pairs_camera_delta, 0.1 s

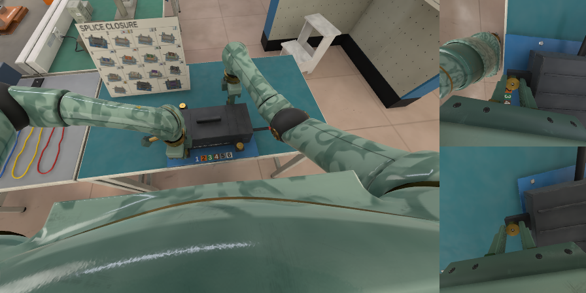R 51 -212 669, 0 40 92, 15 91 -39, 27. L -138 22 567, 0 40 91, 0 -91 40, 25. Base. Camera 614, 0 -40 -92

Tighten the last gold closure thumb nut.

R: position x=+0 y=+1 z=+0 rotation rx=+0.1 ry=+0.7 rz=+2.4 grip=-27 | L: position x=+1 y=+0 z=-1 rotation rx=+0.3 ry=+1.4 rz=+2.1 grip=-25 | base forward=+0 left=+0 turn_left=+0.0
